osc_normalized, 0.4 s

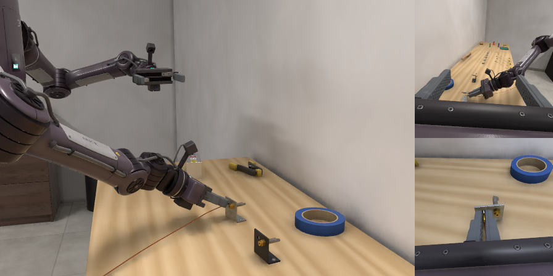R 594 -154 48, 85 21 -49, 24 -97 0, 5. L 493 115 335, 17 -98 -7, -99 -17 -2, 110. Camera 355 -1006 373, 23 95 -19, 97 -24 -1

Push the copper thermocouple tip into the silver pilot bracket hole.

[0.016, 0.004, 0.008, 0.000, 0.000, 0.000, 0.64, 0.000, 0.000, 0.000, 0.000, 0.000, 0.000, -1.00]
